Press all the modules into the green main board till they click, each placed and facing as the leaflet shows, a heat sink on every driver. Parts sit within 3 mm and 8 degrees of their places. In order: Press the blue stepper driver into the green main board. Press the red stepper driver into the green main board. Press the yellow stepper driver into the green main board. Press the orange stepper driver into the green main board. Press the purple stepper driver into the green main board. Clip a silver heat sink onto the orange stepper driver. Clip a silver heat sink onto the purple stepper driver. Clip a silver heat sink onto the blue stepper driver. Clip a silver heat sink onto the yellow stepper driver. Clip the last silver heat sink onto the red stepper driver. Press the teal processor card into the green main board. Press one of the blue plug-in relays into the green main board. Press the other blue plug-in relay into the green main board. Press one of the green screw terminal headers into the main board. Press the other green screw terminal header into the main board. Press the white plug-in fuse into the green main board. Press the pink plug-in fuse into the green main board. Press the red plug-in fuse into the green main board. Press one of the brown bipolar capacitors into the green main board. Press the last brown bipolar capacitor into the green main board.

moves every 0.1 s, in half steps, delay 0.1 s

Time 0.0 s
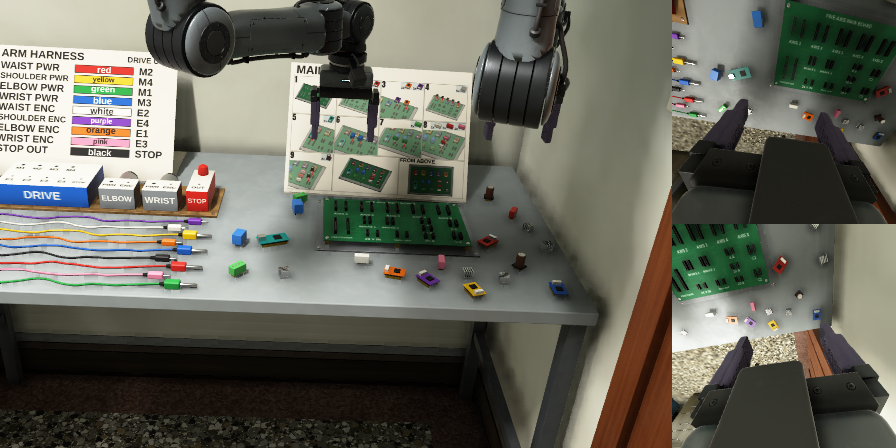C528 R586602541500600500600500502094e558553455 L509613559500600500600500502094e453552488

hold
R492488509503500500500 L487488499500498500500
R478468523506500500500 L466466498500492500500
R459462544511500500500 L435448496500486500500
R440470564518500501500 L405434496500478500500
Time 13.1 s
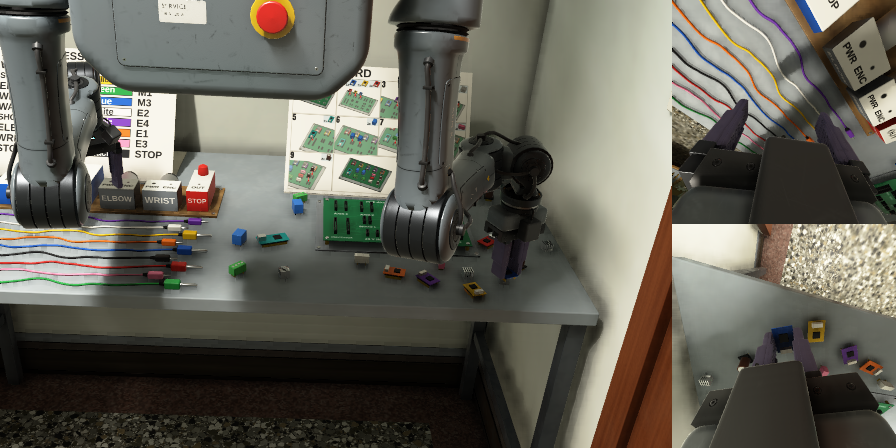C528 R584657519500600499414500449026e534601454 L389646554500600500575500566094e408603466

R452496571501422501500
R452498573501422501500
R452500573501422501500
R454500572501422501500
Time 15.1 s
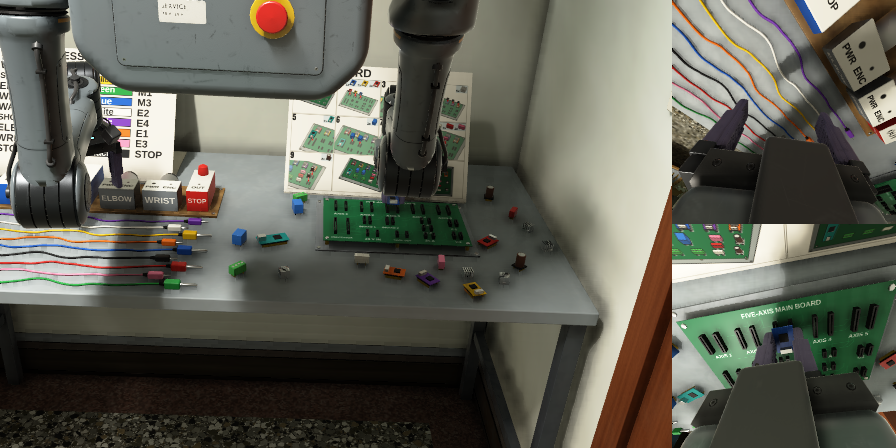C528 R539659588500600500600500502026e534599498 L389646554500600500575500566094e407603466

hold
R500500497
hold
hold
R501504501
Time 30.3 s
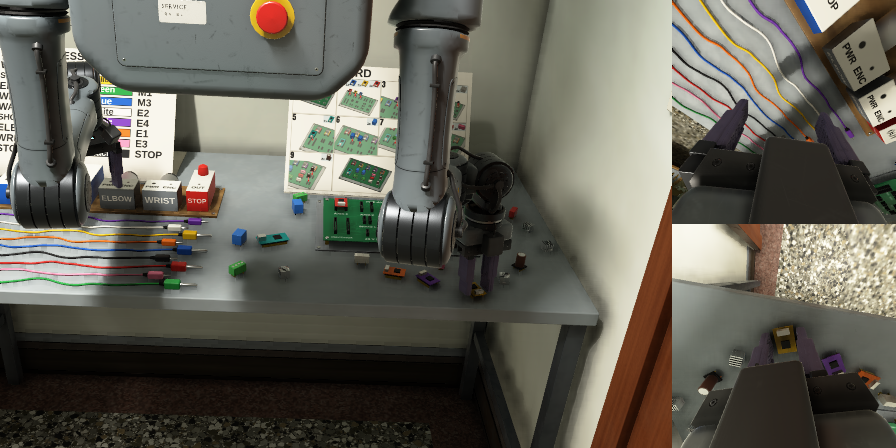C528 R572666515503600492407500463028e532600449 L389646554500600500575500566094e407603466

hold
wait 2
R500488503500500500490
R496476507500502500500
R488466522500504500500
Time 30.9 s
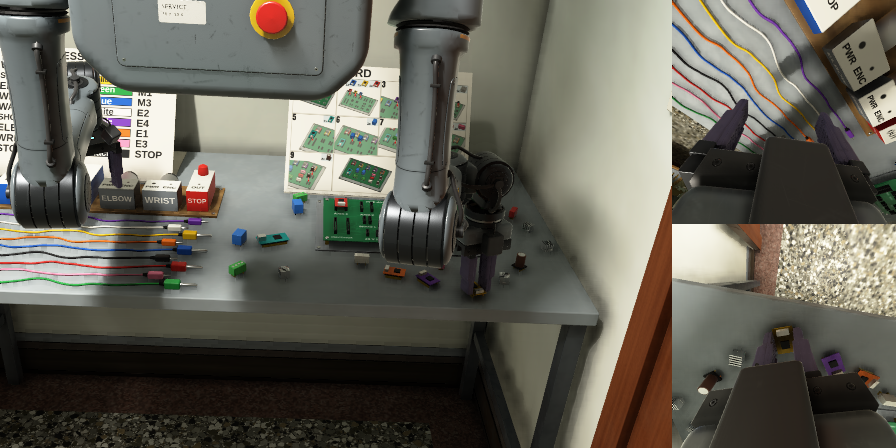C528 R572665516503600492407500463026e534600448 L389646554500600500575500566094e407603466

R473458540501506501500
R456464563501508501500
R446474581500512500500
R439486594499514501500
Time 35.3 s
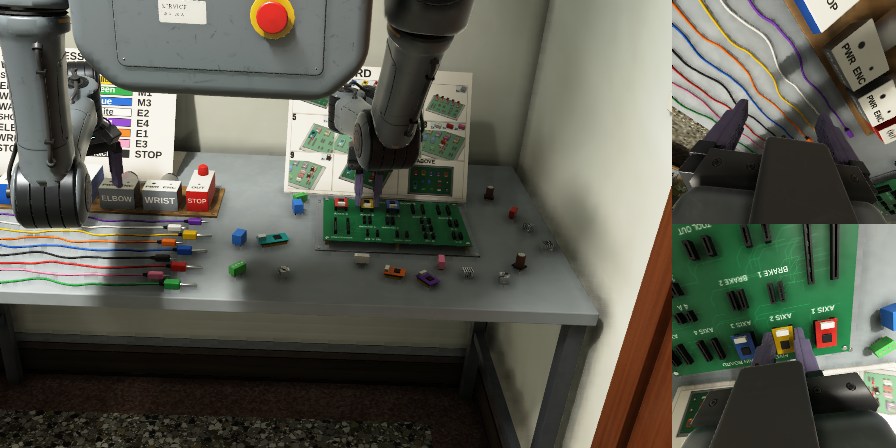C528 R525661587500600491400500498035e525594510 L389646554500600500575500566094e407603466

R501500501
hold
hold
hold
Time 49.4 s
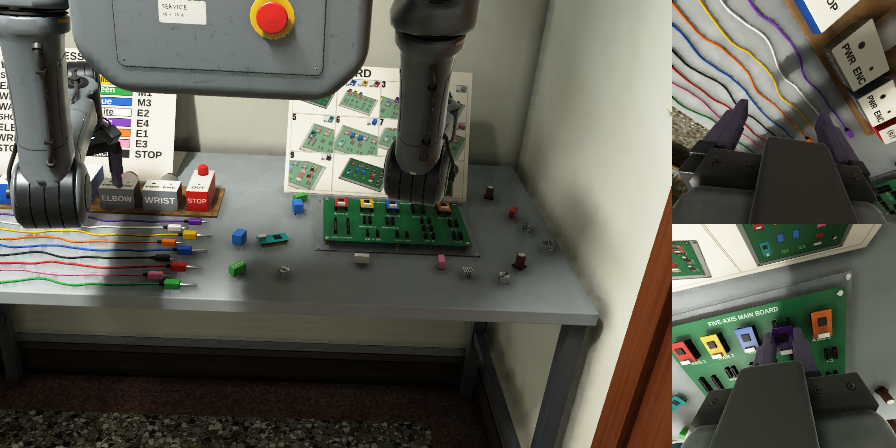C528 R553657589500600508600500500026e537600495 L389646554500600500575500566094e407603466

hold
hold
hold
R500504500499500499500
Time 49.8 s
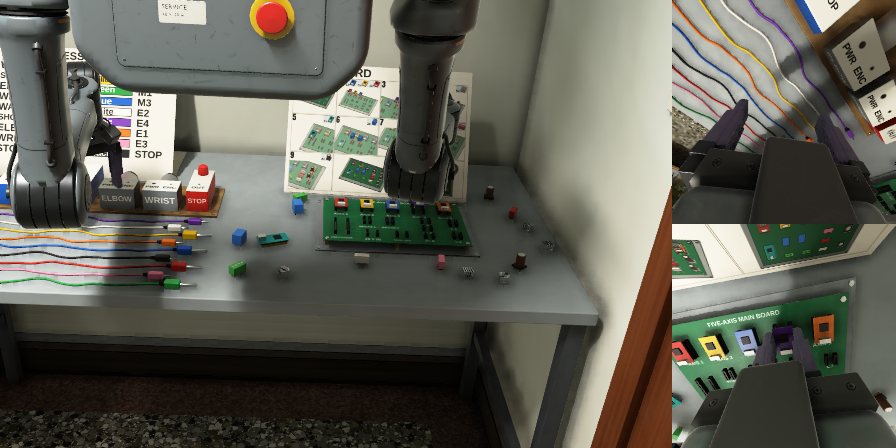C528 R553658589499600509600501502026e537600496 L389646554500600500575500566094e407603466

R499510501
R499512501
R500510500
R501506499
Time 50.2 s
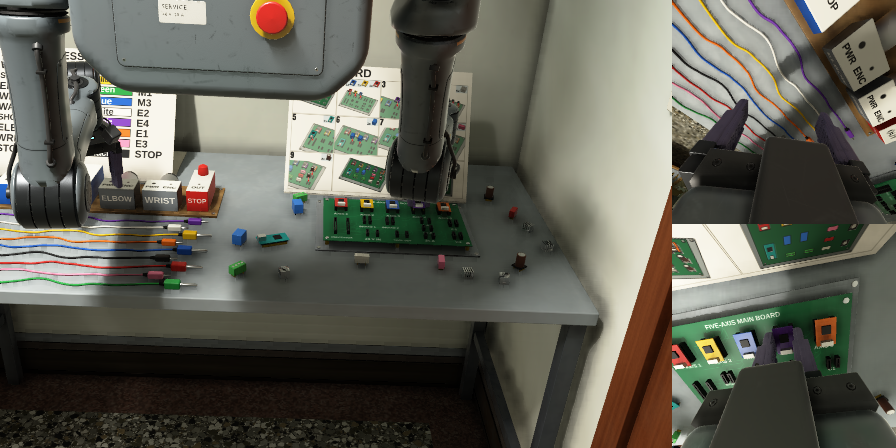C528 R553661589500600508600500502026e537600496 L389646554500600500575500566094e407603466

hold
hold
R500510500
R499518499
R500520497
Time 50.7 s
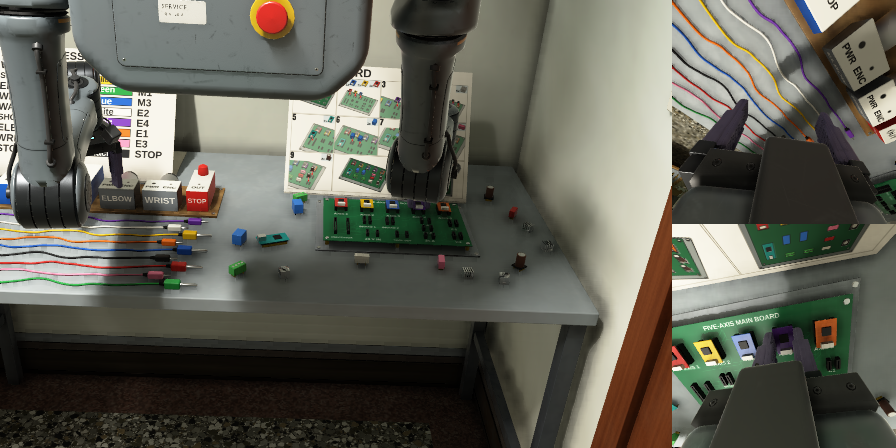C528 R553661589500600509600500502026e538600496 L389646554500600500575500566094e407603466

R500518497
R501508499
R500498500
R500496500
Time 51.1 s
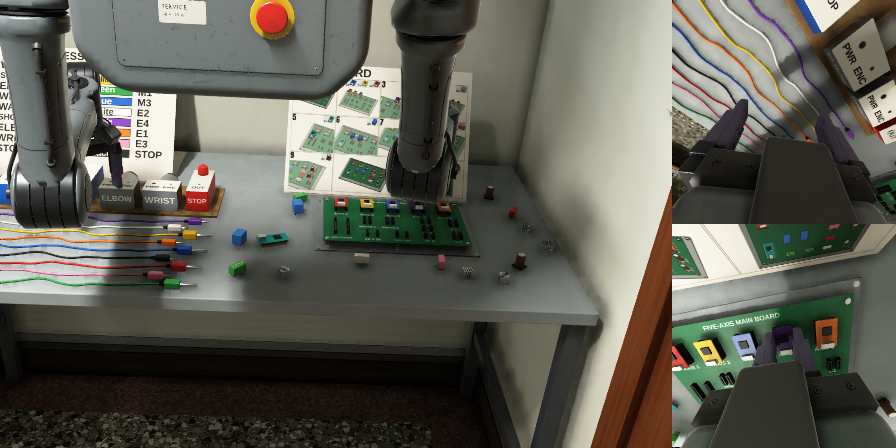C528 R553661589499600509600500502026e537600496 L389646554500600500575500566094e407603466

hold
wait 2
R500498500499500499510
R500498500499500499509
hold
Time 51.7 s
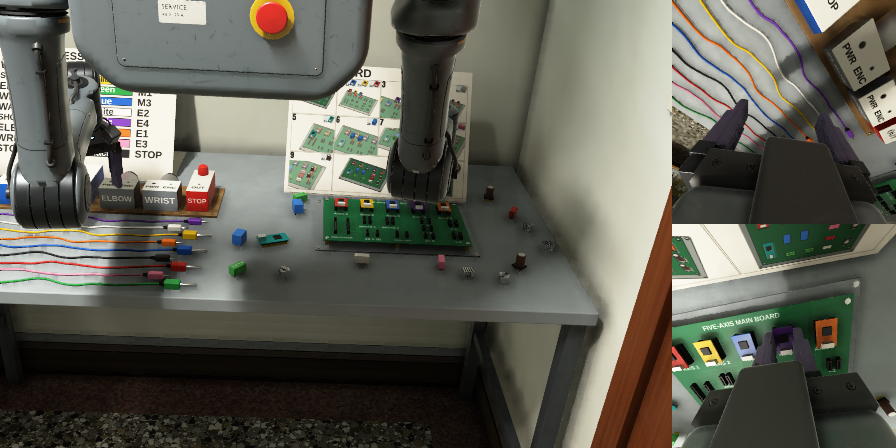C528 R553661589500600508600500502026e538600496 L389646554500600500575500566094e407603466

hold
hold
hold
hold
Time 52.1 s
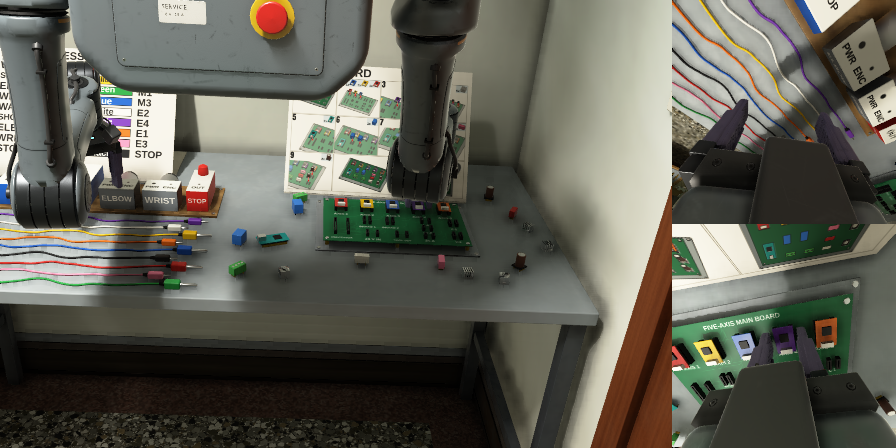C528 R553661589500600508600500502035e538600496 L389646554500600500575500566094e407603466

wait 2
R504480498500502500500
R514460494500508500500
R542456482500526500500
R573464470500546500496
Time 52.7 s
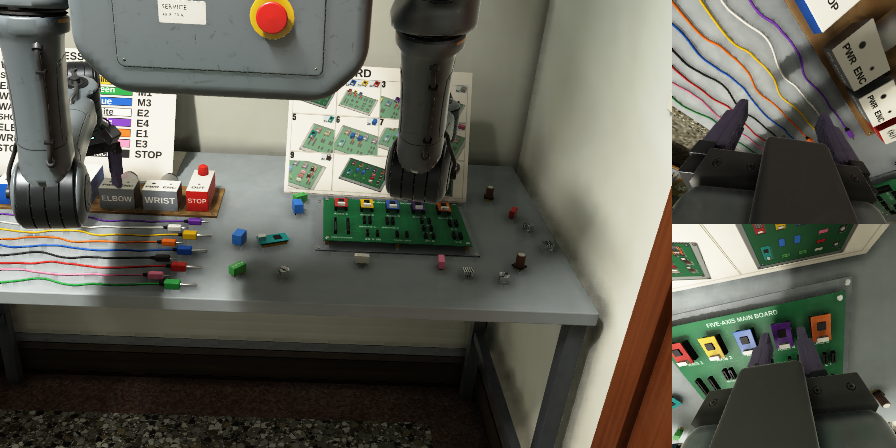C528 R554657589500600508600500499035e537600496 L389646554500600500575500566094e407603466

R594480459500558500500
R601494455500562500500
R603500455500564500500
R603500455500566500500
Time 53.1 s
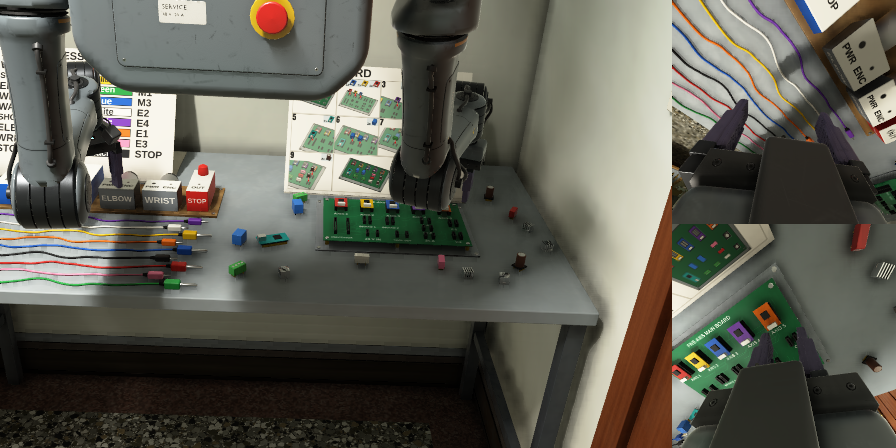C528 R573652580503600508591500459035e540601491 L389646554500600500575500566094e408603466

R603500455500566500500
R603500455499564499500
R605502453499564499500
R602506453500564497500
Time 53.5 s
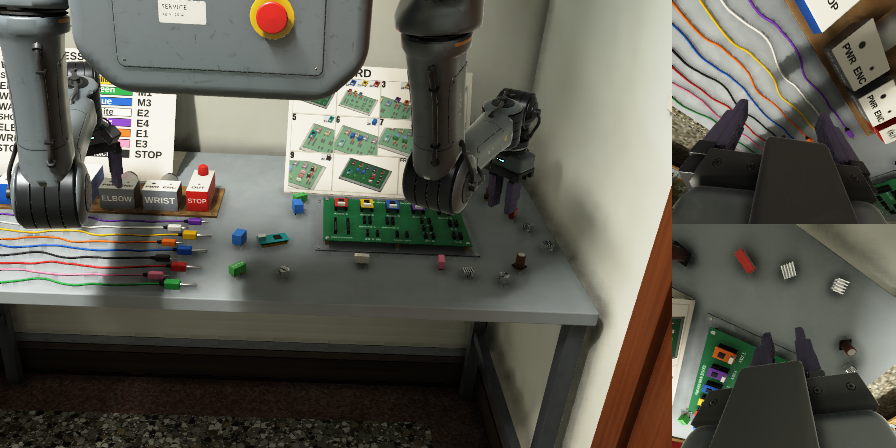C528 R596652570506600505560500420031e546600490 L389646554500600500575500566094e408603466

R587524461500556497500
R568542468500544500500
R539544482500526500500
R514536494
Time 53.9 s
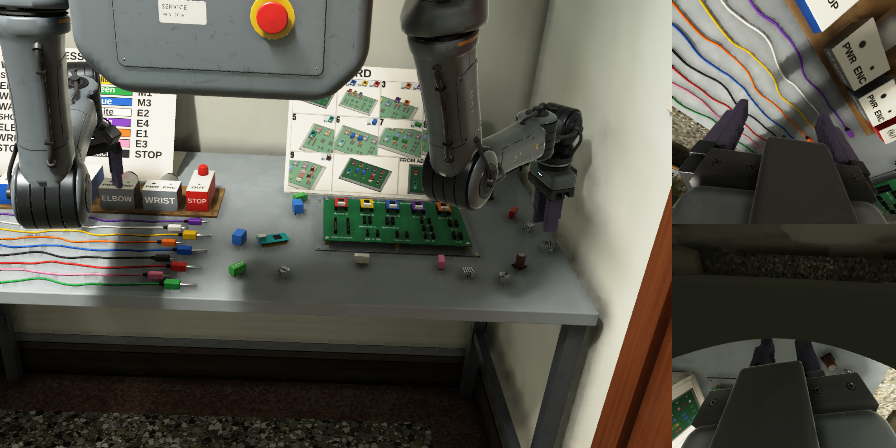C528 R616657561508600502521500402031e553598492 L389646554500600500575500566094e408603466

R500520500
R499506501
hold
hold
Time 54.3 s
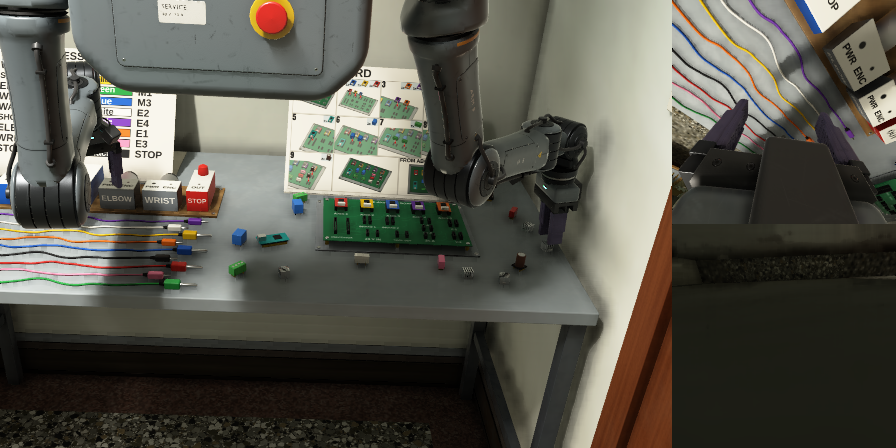C528 R618662560508600501517500401031e553598493 L389646554500600500575500566094e407603466

R500510503500498500500
R500520503500496500500
R501520501
R501514501500498500478
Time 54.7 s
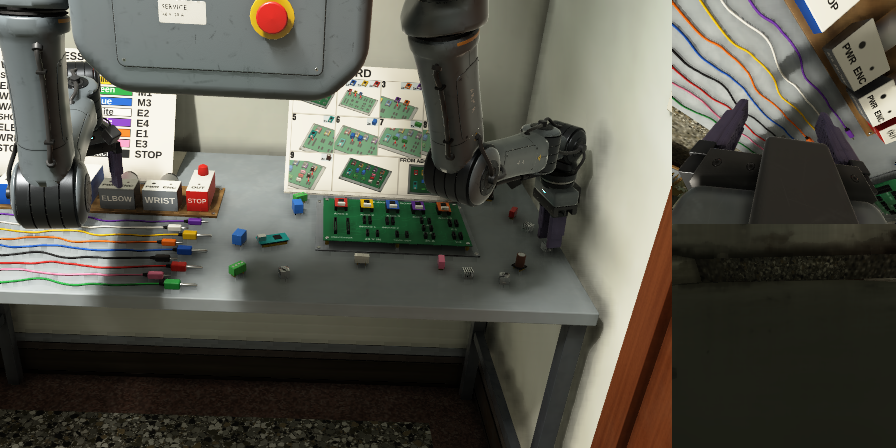C528 R618665561508600501519500402031e553598493 L389646554500600500575500566094e407603466

R500508500
R500504500
hold
hold
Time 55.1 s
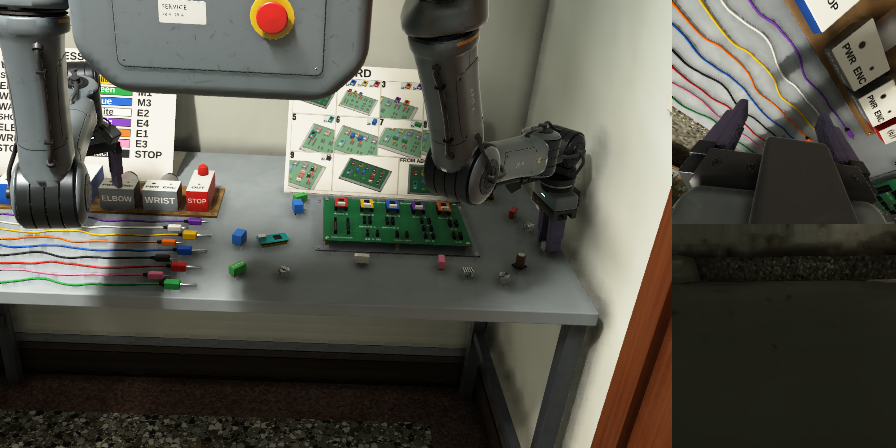C528 R618666561508600502519500402021e553598494 L389646554500600500575500566094e407603466

hold
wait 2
R497490500
R493478504
R478460512500502500500
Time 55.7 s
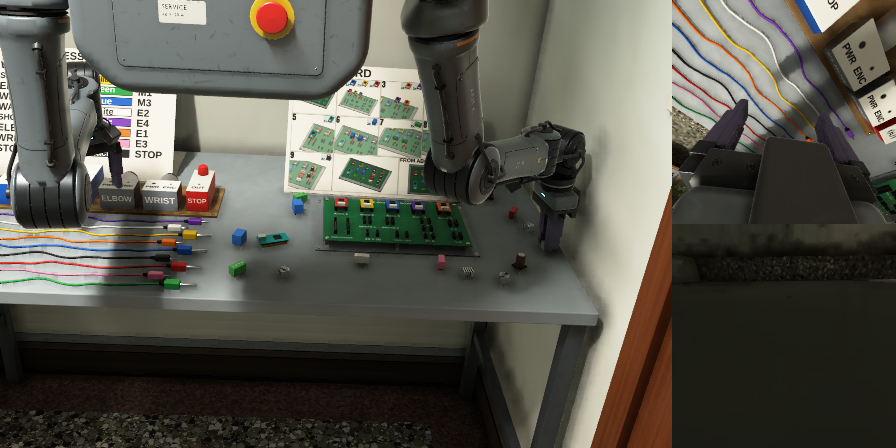C528 R618665561508600502519500402018e553598493 L389646554500600500575500566094e407603466

R458446524500506500500
R436446538500508500500
R419454547500508500500
R408472553499508501500
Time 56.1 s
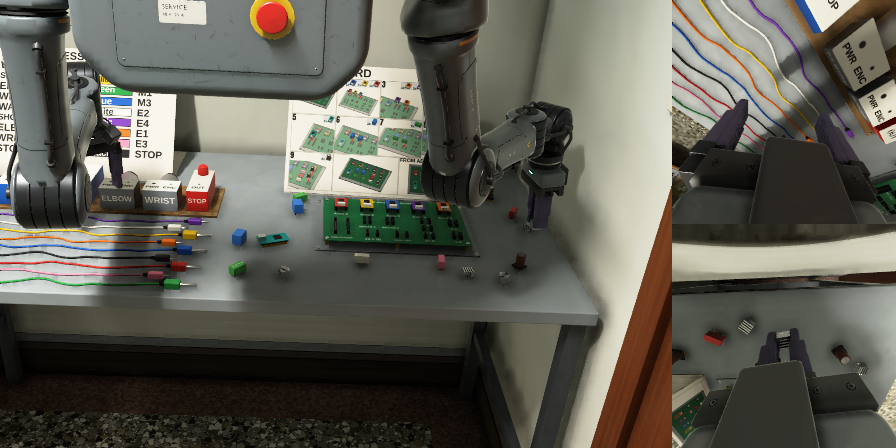C528 R609655566509600502516500401018e551599492 L389646554500600500575500566094e407603466

R404488555499508501500
R402494556501510501500
R402498556501510501500
R408506553500508500500
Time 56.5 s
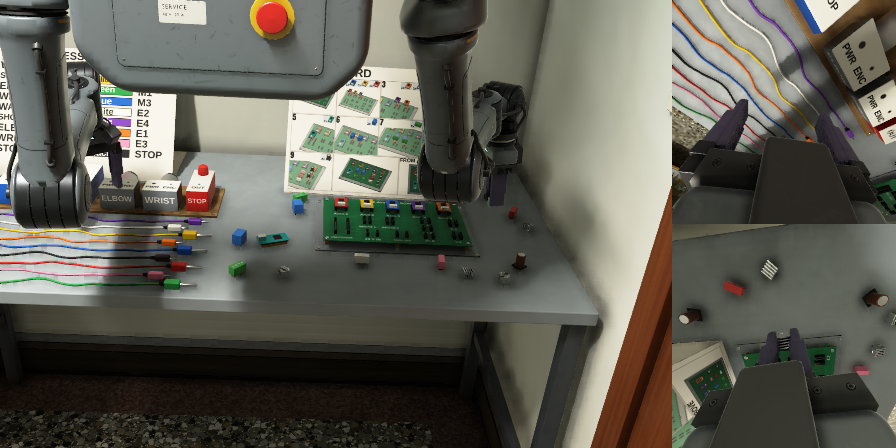C528 R588651578509600501509500400018e549598495 L389646554500600500575500566094e407603466

R419510547500508500500
R439516536
R461522524501504501500
R479522510
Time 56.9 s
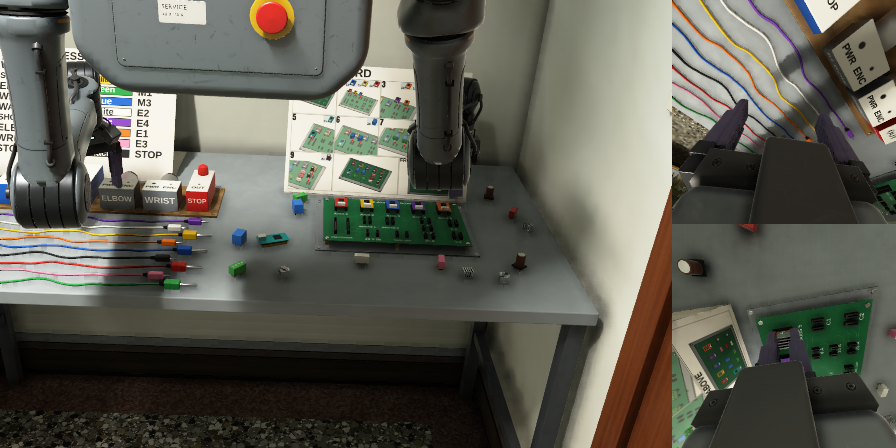C528 R570653589509600500503500400018e545597502 L389646554500600500575500566094e407603466

R493516504
R500510500
hold
hold
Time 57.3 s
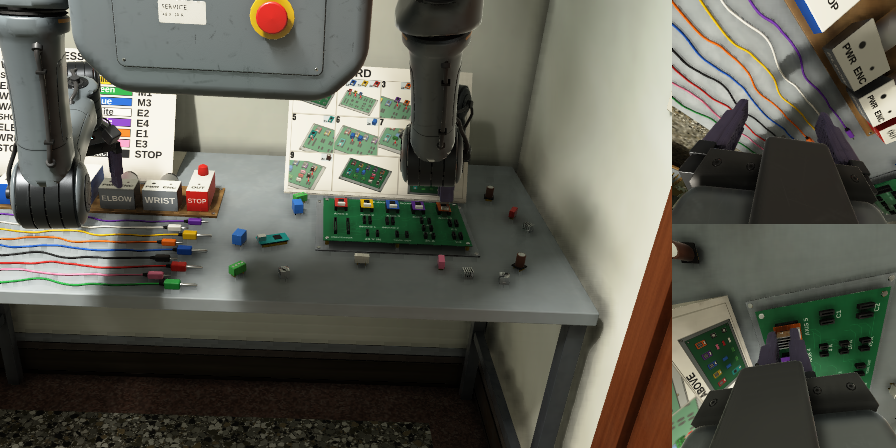C528 R567657590508600500502500400018e543597503 L389646554500600500575500566094e407603466

hold
R500504500
R500508500
R500510500
R499514499
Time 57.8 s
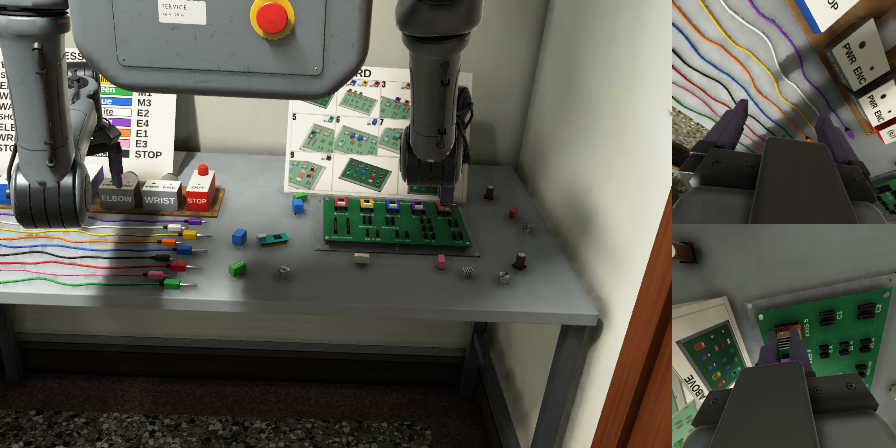C528 R567657590508600501502500400018e543597503 L389646554500600500575500566094e407603466

R499514499
R500518497
hold
R500514497
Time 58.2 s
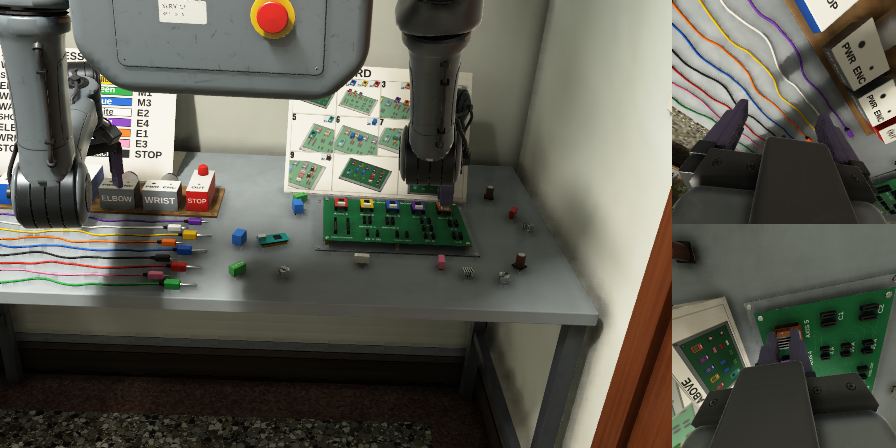C528 R567658590508600500502500400018e542596503 L389646554500600500575500566094e407603466

R499506499
R500498500
R500496500
hold
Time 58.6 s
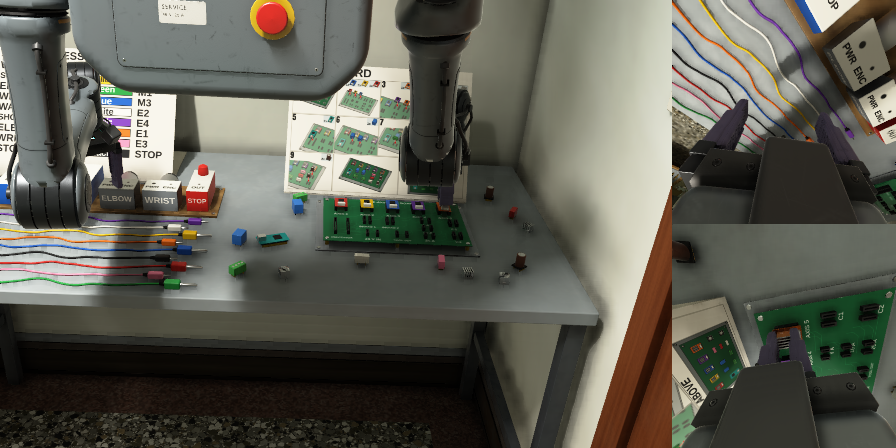C528 R567658590509600500502500400018e542597503 L389646554500600500575500566094e407603466

hold
R500496500500500500510
R500498500500500500509
hold
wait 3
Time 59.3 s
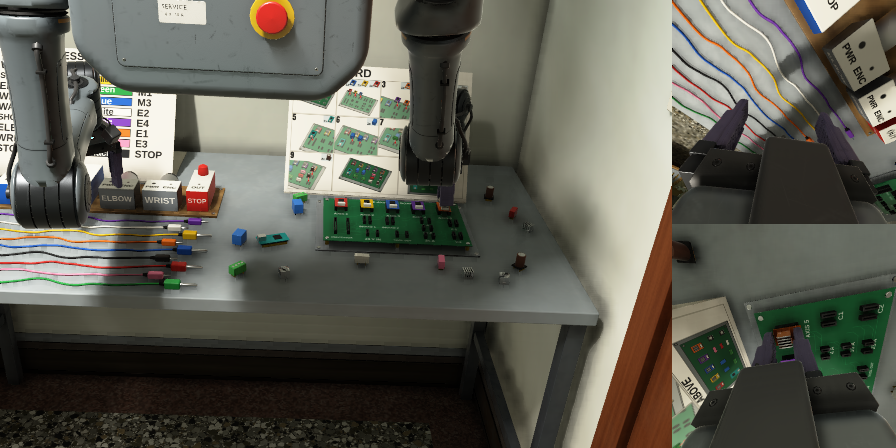C528 R567658590509600500502500400028e542597503 L389646554500600500575500566094e407603466

hold
hold
R504480498500496500500
R514460497500492500500
R546456492500478503500
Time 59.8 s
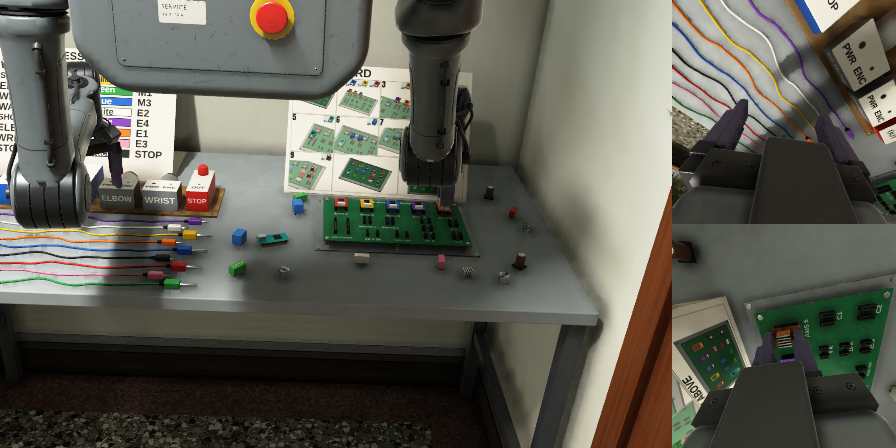C528 R568656590509600500503500400027e543597503 L389646554500600500575500566094e407603466

R577464485499462504504
R599478480497452506500
R607494477497446506500
R610510477497444506500
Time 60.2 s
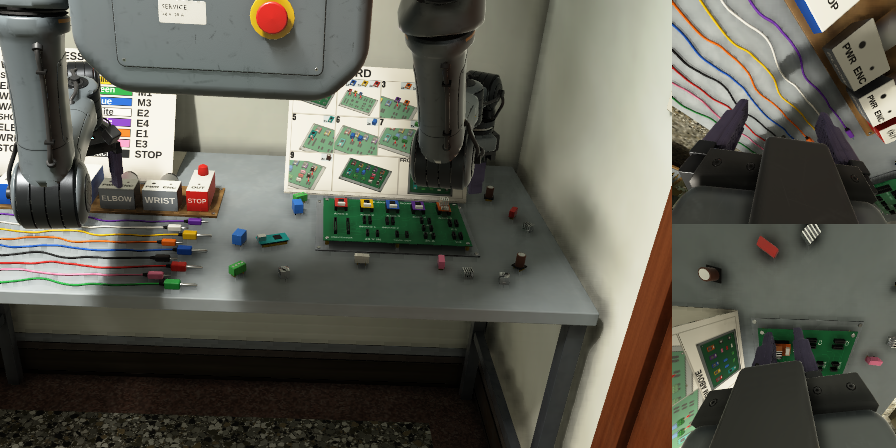C528 R583649587505600502529500404027e548596502 L389646554500600500575500566094e408603466

R608524476497446506500
R594540479497452503500
R575552482499462501500
R542548490499478501500
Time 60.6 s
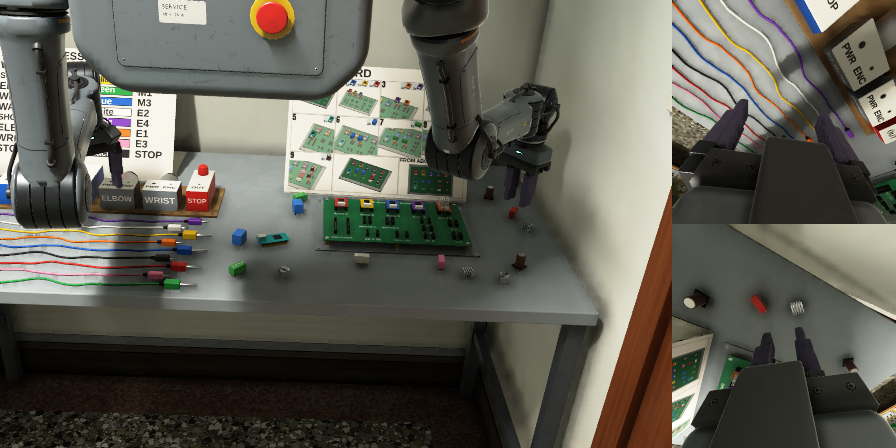C528 R606654582501600500565500424031e555592506 L389646554500600500575500566094e408603466

R515536495500492500500
R503520500
hold
hold
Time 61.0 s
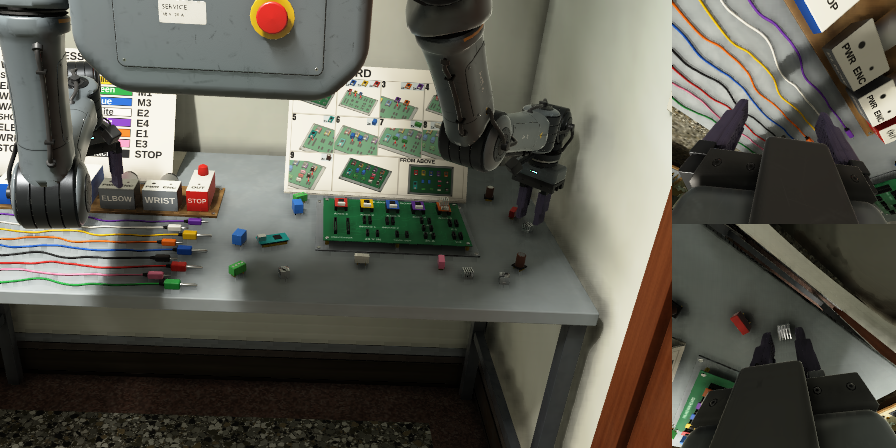C528 R612662580500600500572500431031e560590508 L389646554500600500575500566094e407603466

hold
R500510500500498500500
R500520500500496500500
R500520500
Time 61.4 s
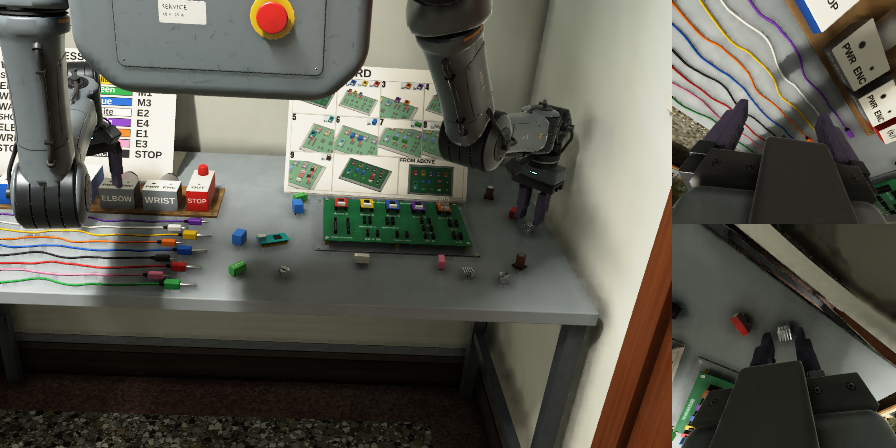C528 R612663580500600500572500431031e560590508 L389646554500600500575500566094e407603466

R500514500500498500479
R501508501
R501504501
hold
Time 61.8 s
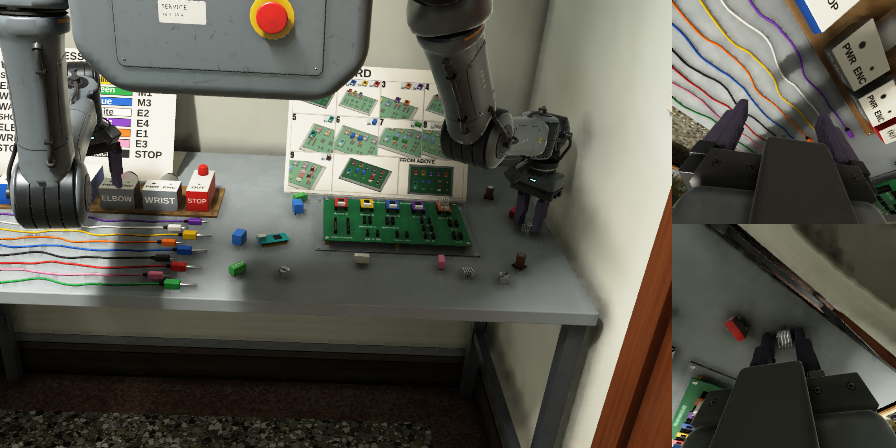C528 R612667580500600500574500432031e561589509 L389646554500600500575500566094e407603466

hold
hold
hold
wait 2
R497490500
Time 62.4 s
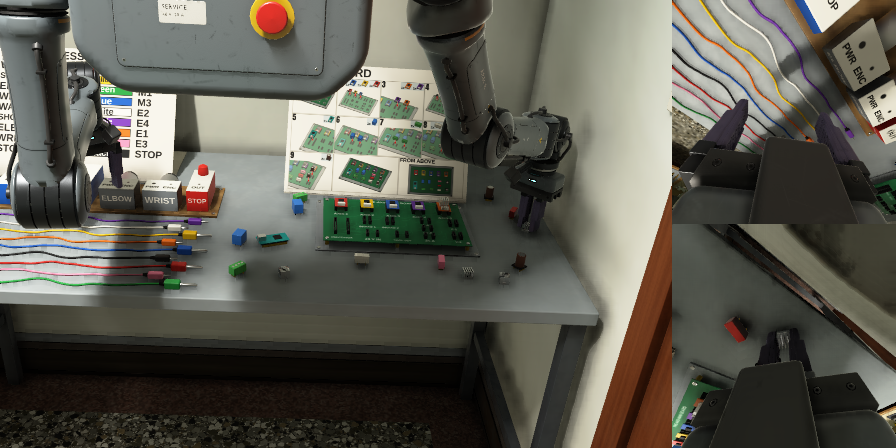C528 R612667580500600500574500432017e561589509 L389646554500600500575500566094e407603466

R492476500500498500500
R475460503500490500500
R452448507500482500500
R425448512500474500500
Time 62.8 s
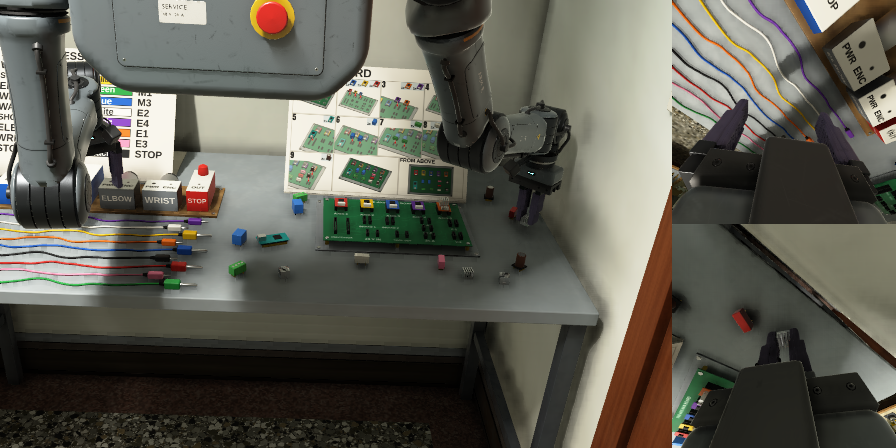C528 R610661581500600500576500435017e558591507 L389646554500600500575500566094e407603466

R403456515499464501500
R389472516497460500500
R384488517499458501500
R383496519499456501500
